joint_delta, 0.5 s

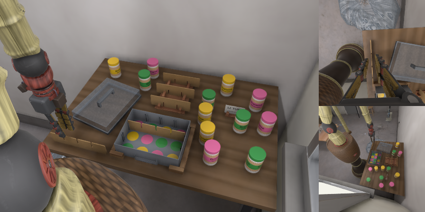R joints -59 24 40 105 0 11 128, 257 374 91, 0 0 -100, 93 36 0, 22. Torso joints 350. Base. Camera 46 -237 766, 52 45 -72, 63 -78 -4

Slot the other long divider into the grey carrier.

R502520510488501482497500 B500500500
